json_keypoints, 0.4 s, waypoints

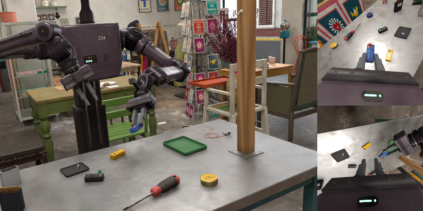R 495 -160 1083, 26 37 -89, 1 92 38, 24. L 568 -15 980, 63 -52 -58, -75 -59 -30, 24. Camera 1601 -485 1337, -85 46 -25, 49 87 -7
{"right": {"points": [463.3, -203.5, 1190.1, 494.3, -180.1, 1074.4, 494.7, -139.1, 1091.4]}, "left": {"points": [492.1, 47.1, 1048.8, 551.4, -27.8, 972.9, 584.6, -2.0, 986.2]}}

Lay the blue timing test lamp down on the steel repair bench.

{"right": {"points": [463.7, -205.3, 1190.6, 494.4, -182.1, 1074.8, 494.9, -141.0, 1091.7]}, "left": {"points": [633.4, 83.9, 996.2, 665.3, -9.2, 926.7, 683.8, -1.6, 927.9]}}
